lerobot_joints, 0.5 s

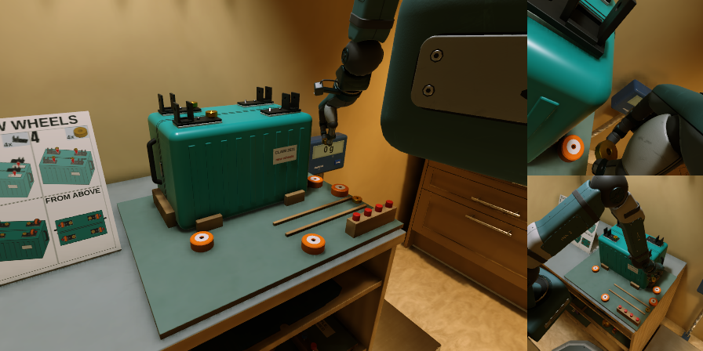R joints 33 53 112 -22 -2, 518 -283 173, -1 -2 -100, 85 -53 0, 11, tips 15 28 124, 15 63 125, 7 45 64. Torso joints 853. Base. Camera 57 334 399, 69 -60 -41, -65 -76 1
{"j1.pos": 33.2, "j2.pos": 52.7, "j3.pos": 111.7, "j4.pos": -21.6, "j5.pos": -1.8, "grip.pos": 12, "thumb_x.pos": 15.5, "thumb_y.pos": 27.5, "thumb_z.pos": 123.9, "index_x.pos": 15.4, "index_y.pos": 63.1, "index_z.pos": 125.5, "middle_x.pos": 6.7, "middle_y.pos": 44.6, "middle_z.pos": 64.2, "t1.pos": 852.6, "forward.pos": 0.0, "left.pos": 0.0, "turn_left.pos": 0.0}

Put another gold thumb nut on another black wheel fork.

{"j1.pos": 28.7, "j2.pos": 41.2, "j3.pos": 106.0, "j4.pos": -4.2, "j5.pos": -2.1, "grip.pos": 0, "thumb_x.pos": 16.5, "thumb_y.pos": 39.0, "thumb_z.pos": 121.4, "index_x.pos": 17.5, "index_y.pos": 50.4, "index_z.pos": 121.4, "middle_x.pos": 6.7, "middle_y.pos": 44.6, "middle_z.pos": 63.4, "t1.pos": 852.6, "forward.pos": -0.2, "left.pos": 0.0, "turn_left.pos": 0.0}
